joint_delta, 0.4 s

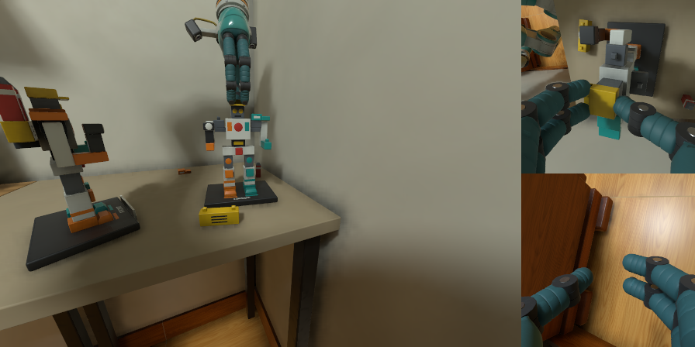R joints 41 -11 147 44 86 23 88, -127 -243 275, -62 -1 -78, 52 74 -42, 25, tips 0 -22 145, 12 21 147, -12 21 147. L joints 141 65 -104 86 -49 90 72, 509 168 974, -25 -12 -96, 85 45 -27, 19, tips 0 13 141, 12 -23 148, -12 -23 148. Torso joints 370. Base. Head 16 17. Camera 183 26 937, 92 27 -29, 28 -96 0

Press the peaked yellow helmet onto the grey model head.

R499500499499499500501501t500501500i500500500m500500500 L504501501502499502503485t500476488i500531486m500531486 B500500500 E500500
